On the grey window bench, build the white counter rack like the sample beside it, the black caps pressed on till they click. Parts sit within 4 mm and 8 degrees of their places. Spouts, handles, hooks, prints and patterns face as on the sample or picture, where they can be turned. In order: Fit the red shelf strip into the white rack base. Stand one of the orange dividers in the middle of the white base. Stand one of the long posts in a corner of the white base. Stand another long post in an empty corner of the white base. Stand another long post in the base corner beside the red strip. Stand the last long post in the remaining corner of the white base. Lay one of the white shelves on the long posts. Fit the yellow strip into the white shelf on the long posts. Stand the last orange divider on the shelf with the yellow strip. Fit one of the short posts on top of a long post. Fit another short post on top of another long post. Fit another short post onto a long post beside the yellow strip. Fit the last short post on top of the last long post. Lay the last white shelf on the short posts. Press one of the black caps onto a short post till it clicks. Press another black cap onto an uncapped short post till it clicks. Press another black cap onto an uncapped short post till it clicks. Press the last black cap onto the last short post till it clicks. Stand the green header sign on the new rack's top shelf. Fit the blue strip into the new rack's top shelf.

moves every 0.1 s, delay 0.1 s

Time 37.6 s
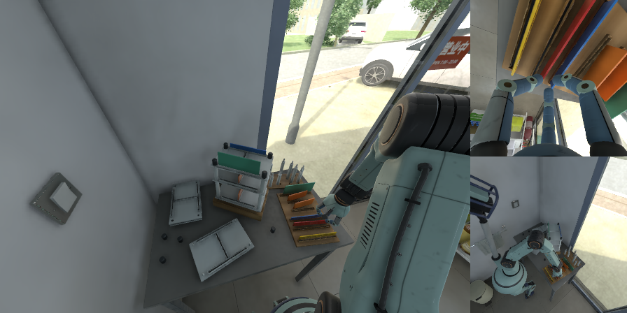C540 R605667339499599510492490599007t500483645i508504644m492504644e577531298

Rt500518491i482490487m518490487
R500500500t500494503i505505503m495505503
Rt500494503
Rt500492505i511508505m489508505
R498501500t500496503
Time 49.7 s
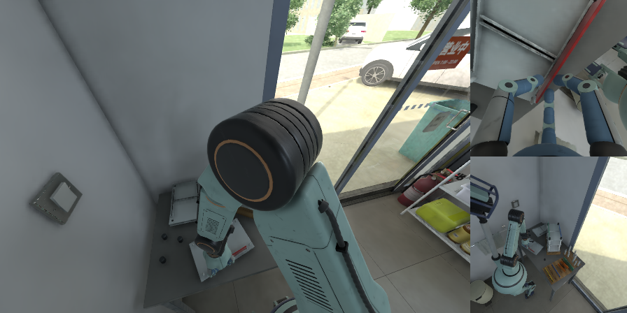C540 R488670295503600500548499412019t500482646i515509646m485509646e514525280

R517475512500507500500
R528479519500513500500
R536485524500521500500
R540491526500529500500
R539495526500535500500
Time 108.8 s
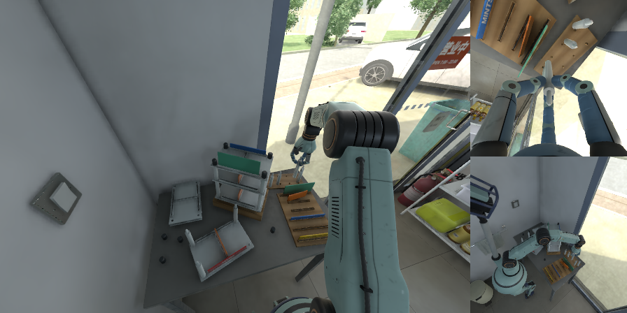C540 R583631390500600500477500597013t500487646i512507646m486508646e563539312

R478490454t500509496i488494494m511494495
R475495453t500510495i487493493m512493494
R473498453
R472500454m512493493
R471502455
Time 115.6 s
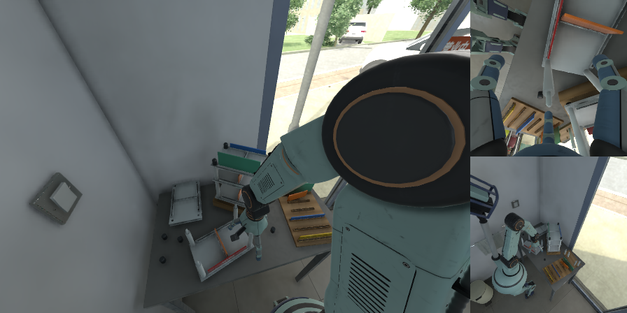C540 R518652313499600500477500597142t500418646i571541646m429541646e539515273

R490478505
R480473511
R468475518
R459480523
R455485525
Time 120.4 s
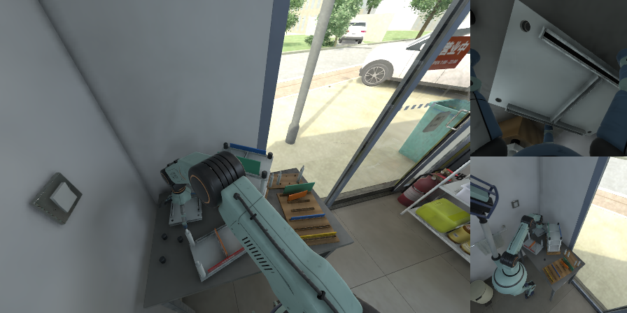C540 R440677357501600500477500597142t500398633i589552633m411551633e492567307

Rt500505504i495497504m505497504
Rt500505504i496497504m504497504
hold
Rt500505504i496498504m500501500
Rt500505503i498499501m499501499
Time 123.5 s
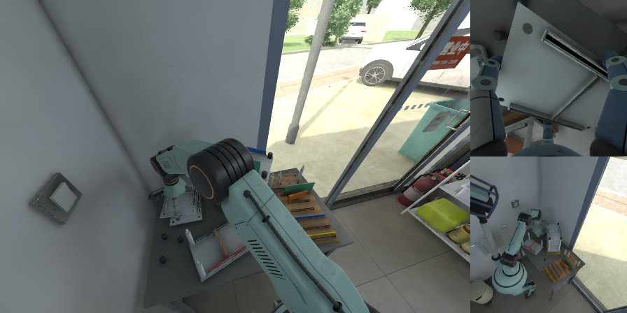C540 R438653349501600500491500600142t500421646i579543641m418544639e496550298

R496473470501521500500
R499476467501521500500i476493508m523494508
R503479466500521500500
R509482465500522499500
R515485466500521499500t500508502i475493508m524495508
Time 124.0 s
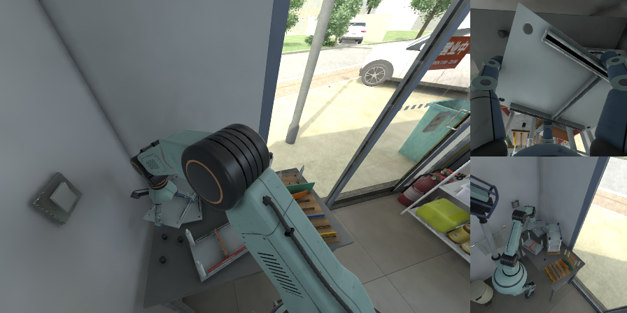C540 R438640332501600501531498595142t500421647i579544641m418545639e501536287

R521488468500521500500
R527491471500521500500i476493508
R531494475500521499500
R534496479500521499500t500507502m524495508
R536498482500521499500
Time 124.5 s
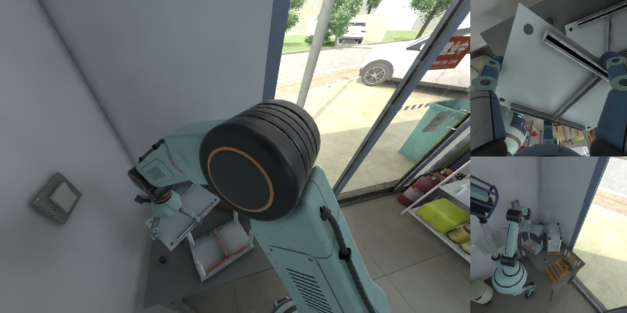C540 R451635316501600502566498575142t500422647i579544641m418545639e513524277

R539500485500519499500
R541502488500516499500i475493508
R540504490500512499500t500506502m525495508
R535505491500507499500
R526507494500503499500
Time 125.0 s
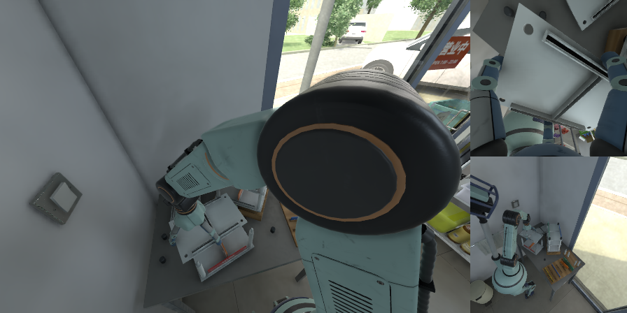C540 R472637309502600502585497552142t500422647i579544641m418546639e526517271

R513508497500501499500i475494508
R505506499
hold
Rt500505501i474494508m525496508
hold
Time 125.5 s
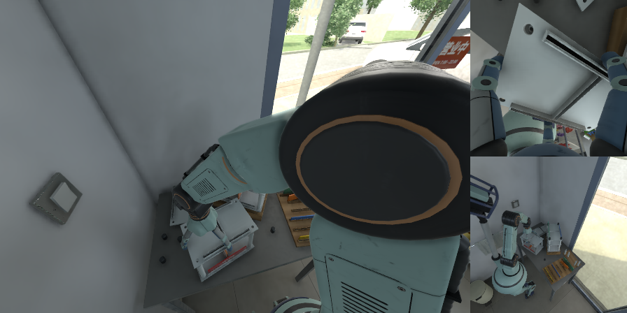C540 R478640308503600501586497551142t500422646i579545641m418546639e527516271

hold
R500501500
R499503500499500499500
R499505500499501498500
R499505500t500504501
R499505500500500499500
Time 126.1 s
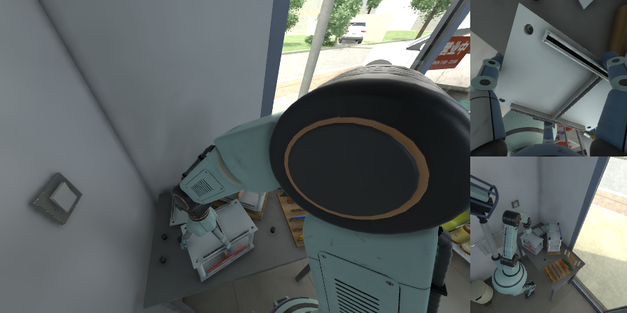C540 R478642308504600500587496550142t500422646i579545641m418546639e525517273

R500505500m525496508
R500505500
R500505500i473495508
R500504500t500503501
R500504500m525497508
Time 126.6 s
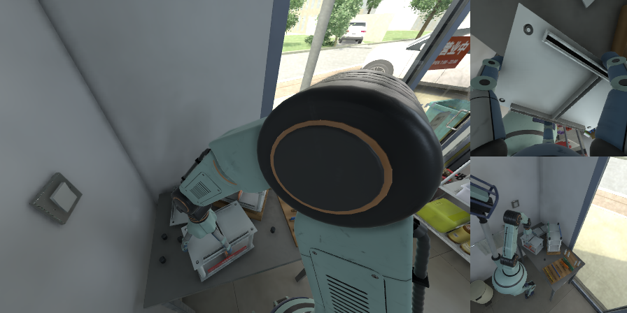C540 R478645308505600500586496550142t500422646i579545641m418546639e523519274

R500505500
R500505500
R501505500
R501505500
R500505500
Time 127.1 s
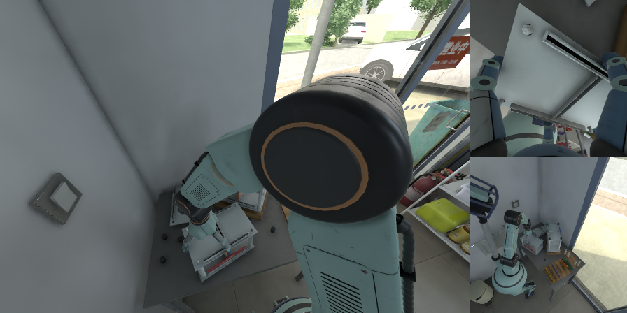C540 R478648308505600500586496550142t500421646i579545641m418546639e521520276

R500504500
R500502500
Ri473495508
hold
Rt500502501
R500501500i482494507m518497507
Rt500501500i495499502m505499502
Rt500499499i501501499m499501499
Rt500496498i503502498m497502498
Rt500492496i504503497m495503497
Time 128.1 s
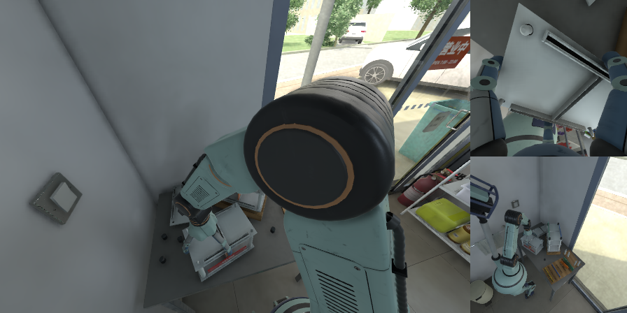C540 R478649308505600500586496550142t500420646i581546639m417547638e520520276

Rt500479487i514509490m487508490
Rt500480487i512508491m490507492
Rt500484490i506504495m496503497
Rt500493495m502500501
Rt500497498
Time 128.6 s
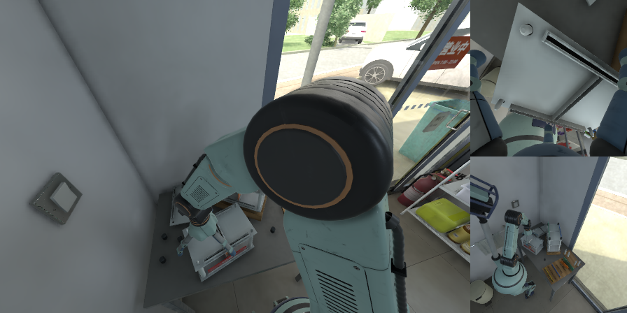C540 R478649308505600500586496550142t500397632i592553631m406554630e520520276

R500499500
R500495500
R500491500
R500485500
R500481500
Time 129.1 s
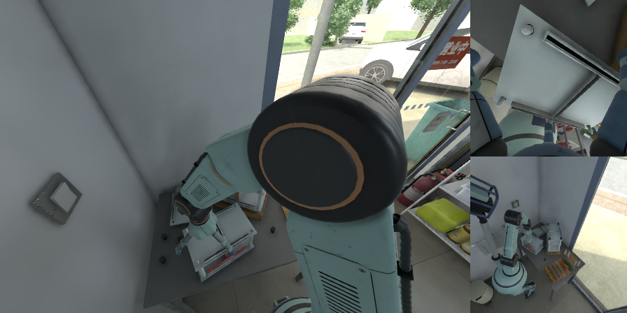C540 R478646308505600500586496550142t500396631i591553632m409553632e523519274

R500483500
R500489500
hold
R500499500
hold
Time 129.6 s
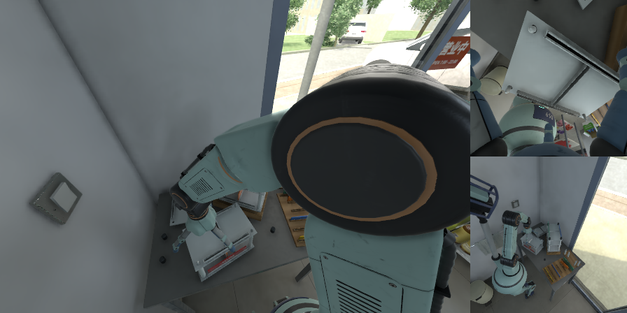C540 R478640308505600500586496550142t500396631i591553632m409553632e525517272

hold
R505497501t500506506i493496505m507496505
R511494502t500511509i489494508m511494508
R522493503t500512509i489494508m510494508
R533493504500499500500t500513509i491495508m508495507
R542495505500497500500t500511507i490494508m511493508
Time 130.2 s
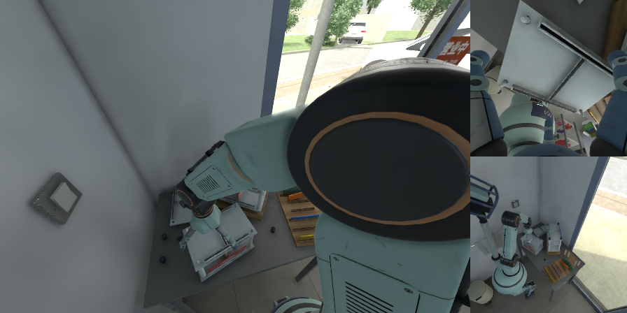C540 R485638309505600500586496550142t500406639i581547639m418548639e532514269

R547497506500494500500t500510506i489494507m512493507
R548499506500490500500t500509503i487492504m512493505
R548501506500487500500t500507502i487492502m511494502
R548503507500485500500t500506501i489494501m512493501
R548504507500483500500t500504500i490494500m510494500
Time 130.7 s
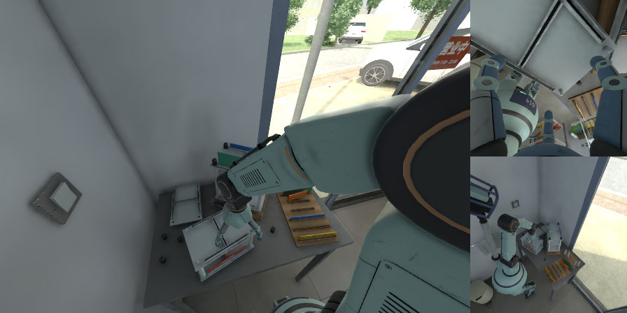C540 R510637312503600500576498564136t500421647i564537647m434538647e543511263

R548504507500482499500t500505500i490495500m510494500
R548505507500482499500t500509500i491495500m510494500
R548506507500481500500t500510500i491494500m510494500
R548506507500481500500t500510500i491494500m510494500
R548507507500482499500t500509500i491494500m510494500
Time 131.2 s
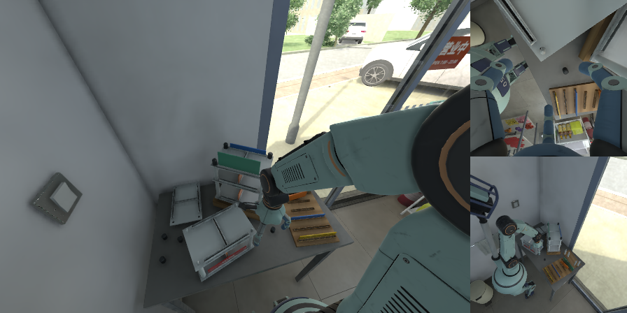C540 R536640315501600500550499586106t500433647i550529647m450529647e547510261

R548508507500482499500t500509500i490495500m510494500
R548510507500481499500t500509500i490495500m510494500
R548511507500481500500t500509500i490494500m510494500
R548512507500481500500t500509500i490494500m511494500
R547513507500482499500t500509500i489494500m511494500
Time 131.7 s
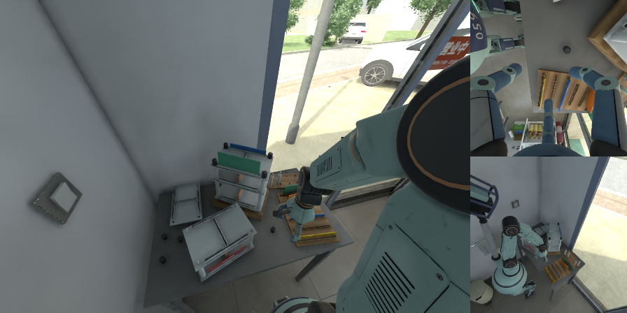C540 R562644318499600500518500598075t500447647i536521647m464520647e551512270

R546517507500484499500t500511500i489494500m511494500
R545520507500486499500t500512500i489494500m511494500
R543525506499489499500t500512500i489493500m511494500
R538529506500492499500t500513500i490494500m507496500
R529532505500495499500t500513499i494497499m505497499
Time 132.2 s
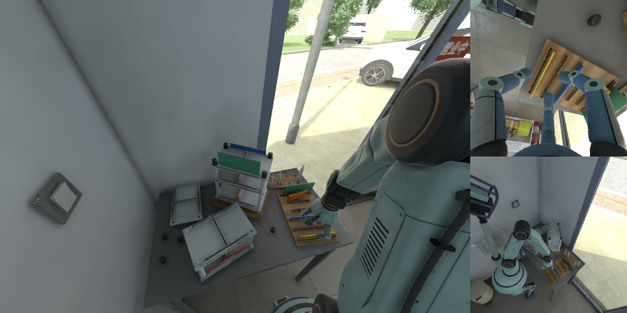C540 R585655321499600499492501600040t500463647i521512647m480512647e564520286

R519532503t500513499i496498499m504498499
R510525502t500510500m501499500
R504516501t500503499i493496498m507496498
R501508500t500503500i499499500m501499500
Rt500504498i496497498m505497498
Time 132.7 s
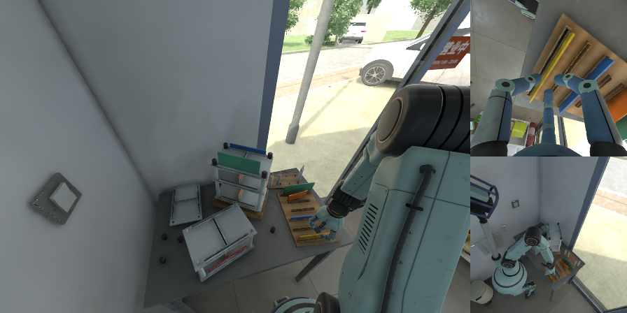C540 R593668323499600499489501599021t500478646i514508646m485508646e571527296

Rt500511496i490494494m510494494
Rt500501500i499500500m501500500
Rt500504499i495497498m505497498
R500503501t500497502i504502503m496502503
R500507501501499500500t500498502i506504503m494503503
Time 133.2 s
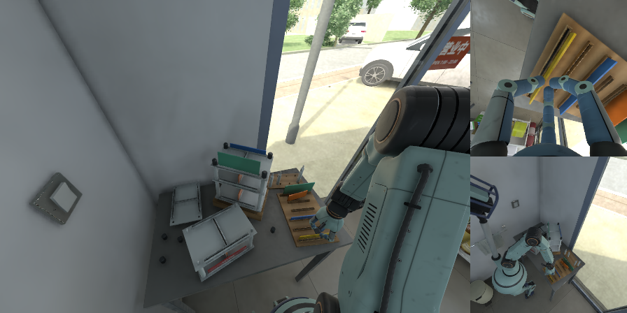C540 R593668323499600499489501599008t500484645i509505644m491505644e571527296

R500512501i507504503m493504503
R500516500t500499501
R500514500
R500510500
hold
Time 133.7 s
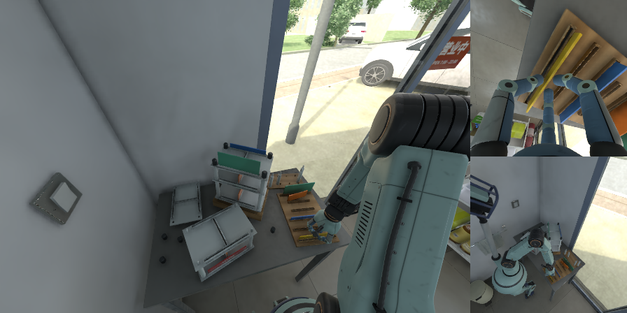C540 R593675323499600500488500599020t500482647i515509646m485509647e574532301

hold
R500500500
hold
Rt500505500i496498500m504498500
hold
Rt500505500i496497500m505498500
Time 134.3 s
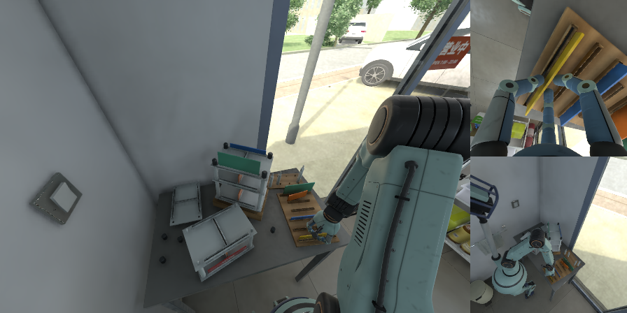C540 R593676323499600500488500599014t500485647i513508647m486508647e574532301

Rt500505500i496497500m505497500
Rt500505500i496497500m505497500
Rt500503500i495497500m505497500
Rt500500499i500500499m505497499
Rt500502499i498499499
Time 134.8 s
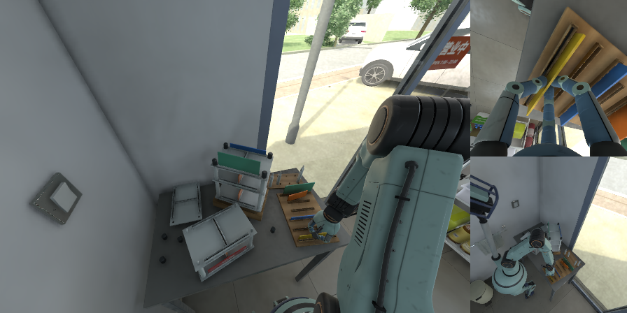C540 R593676323499600500488500599005t500488647i509506647m492506648e574532301

Rt500520489i479487484m521487484
Rt500535475i463478463m535478463
R500499500t500542461i457474442m542474441
R500494500t500541462
R500488500t500539464i459474445
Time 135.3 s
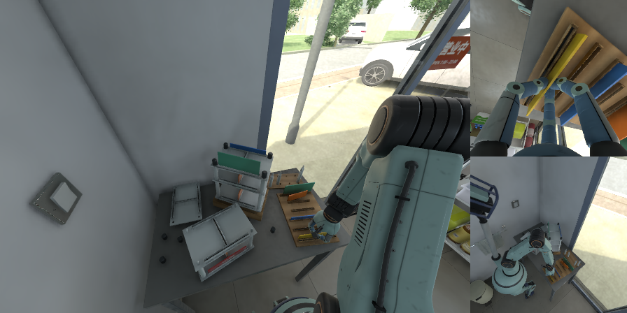C540 R593675323499600500488500599000t500492645i505505645m496505645e573531300

R498479499500498500500m541474443
R495471499500495500500
R487465497500489500500
R479463494500481500500
R473465493500473500500
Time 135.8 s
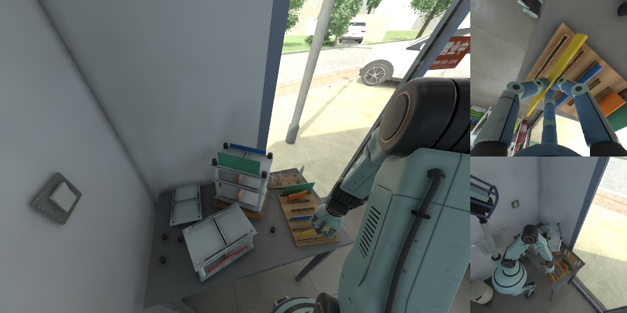C540 R588659322500600501471499596000t500492645i505505645m496505645e564520287

R470470492499467500500
R471477493499464500500
R473482493500464501500
R473484493500464501500
R472485493500463500500
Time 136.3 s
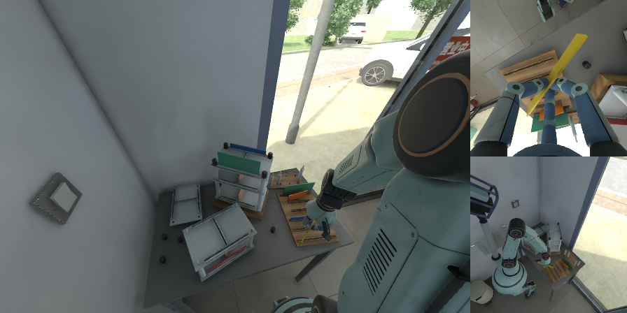C540 R572646317500600500418500558000t500492645i505505645m496505645e553513271

R471486493500463500500
R472488493500463501500
R472489493499464501500
R471489493499464501500
R471490493500464501500
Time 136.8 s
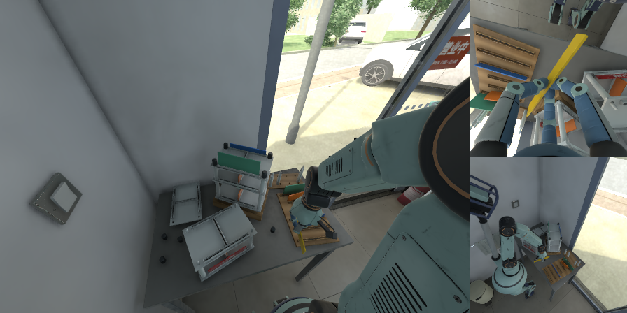C540 R557639313500600499400499491000t500492645i505505645m496505645e548510259

R471491493500463501500
R470491493499463501500
R470492493500464501500
R470493492500464501500
R469494492500463501500
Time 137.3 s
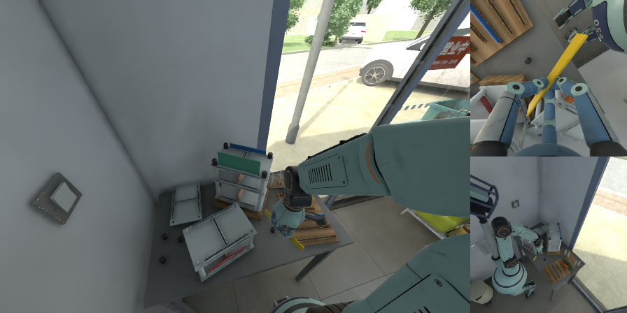C540 R540635309500600499429499429000t500492645i505505645m496505645e548509251

R469494493499463501500
R469494493499464500500
R470495493500464500500
R469496492500464501500
R467497491499464501500
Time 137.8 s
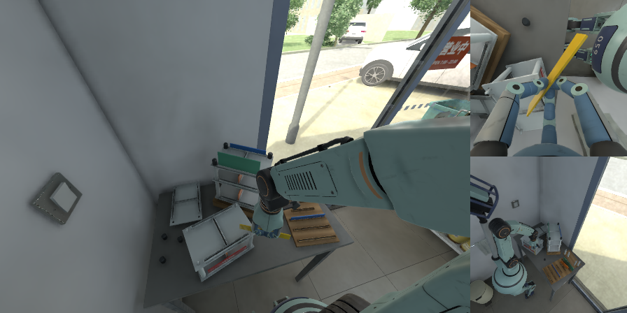C540 R524632305501600498491498400000t500492645i505505645m496505645e550509250

R464498491499464501500
R458501490499467501500
R456504489499472501500
R459507490500480501500
R466511492500488501500
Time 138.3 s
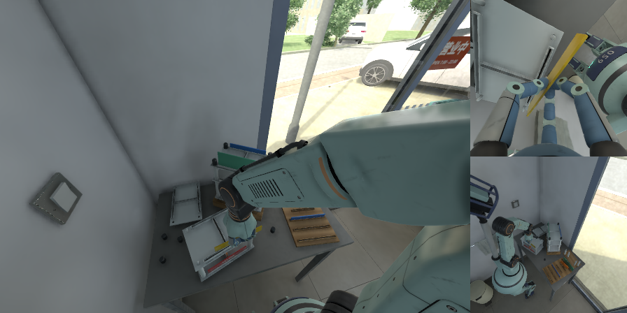C540 R502633300502600498546497411000t500492645i505505645m496505645e545510258

R480513495
R492512498
R498507499
hold
R500500500500500500500
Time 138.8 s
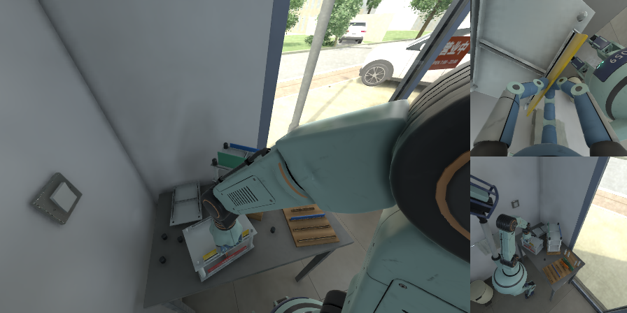C540 R496638299502600498550498413000t500492645i505505645m496505645e540511262

hold
hold
R501502501500500501500
R501505501499499501500
R500505501
R500505501
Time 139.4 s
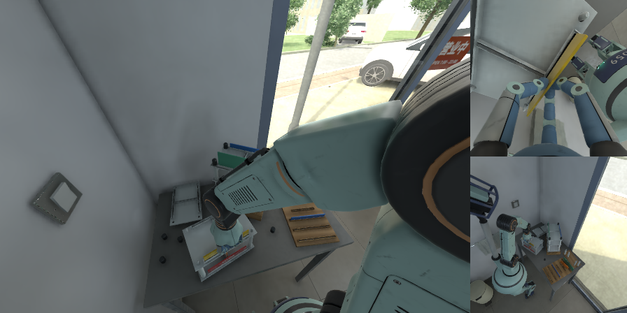C540 R496639299501600497551497414000t500492645i505505645m496505645e539512263

R500505500
R500505500
R500504500
R500504500
R500503500
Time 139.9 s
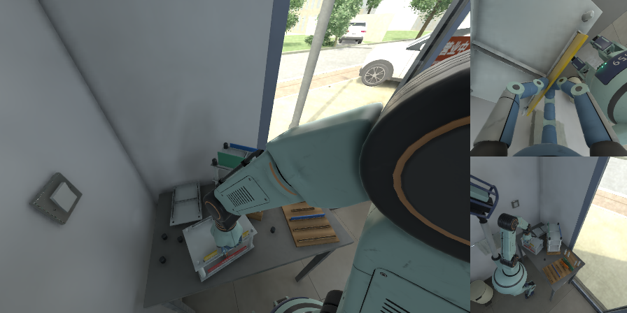C540 R496642299501600497551497414000t500492645i505505645m496505645e537512265

hold
R500500500
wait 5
Rt500524483i472482474m529482473
Rt500502499i497498499m503498499
Rt500498500i501501500m499501500
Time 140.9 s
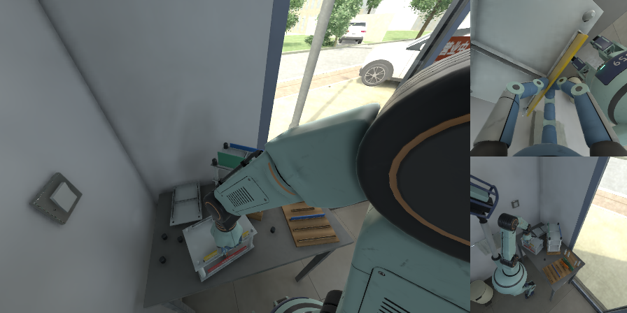C540 R496641299501600497551497414000t500491646i505505645m495505646e537512265

R500500500t500497500i503502500m497502500
Rt500493500i506503500m493504500
Rt500492500i507502500m492503500
Ri507502501m493502500
Rt500498500
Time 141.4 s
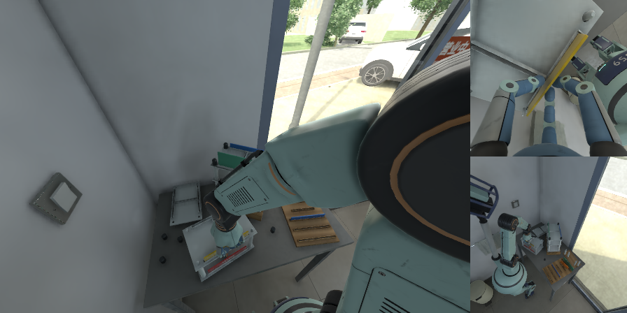C540 R496641299501600497551497414017t500482646i513509646m487509646e537512265

R500497500t500500501
R500490500
R502483500
R505476501500501500500
R512476504500504500500
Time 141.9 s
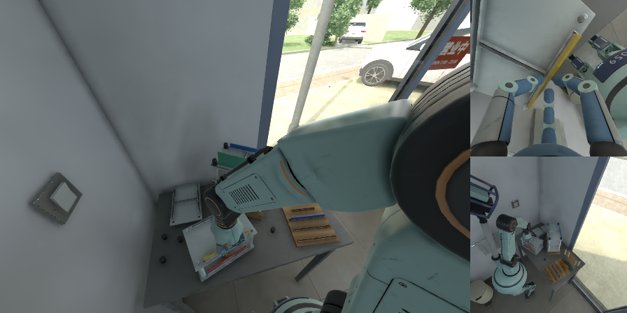C540 R497635299501600497550497414019t500482647i515509646m485509646e542511260

R523483508500509500500
R533492513499516500500
R540501518498525501500
R542507520498532501500
R538510519498536500500
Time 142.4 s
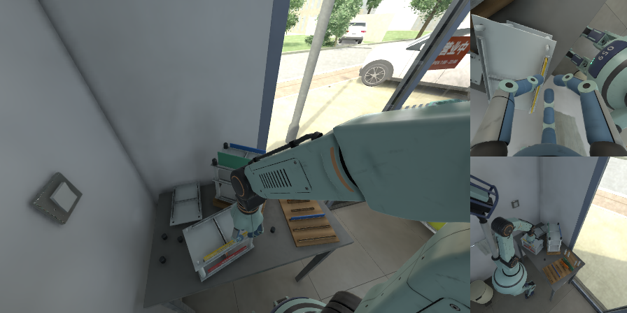C540 R515631306497600495516496401019t500482647i515509646m485509646e548509255

R534511518498538500500
R531511518499538501500
R529512519499539501500
R528512519499539501500
R528511520500538501500
